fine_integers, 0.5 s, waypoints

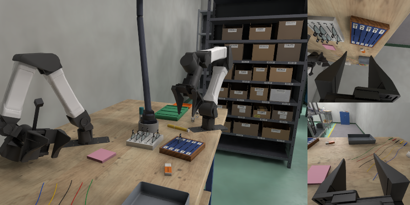R 294 -382 116, 79 60 -14, 62 -74 27, 75. L 195 106 134, 38 -47 -80, 78 63 0, 60. Camera 1004 -296 388, -93 30 -23, 30 95 1
29395,-38244,11559,-19644,-9889,-18817,7500,19525,10633,13449,10921,22834,-3743,5973

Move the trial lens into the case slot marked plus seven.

29395,-38241,11558,-19643,-9890,-18817,7500,19261,10959,13821,10933,22845,-3740,5963
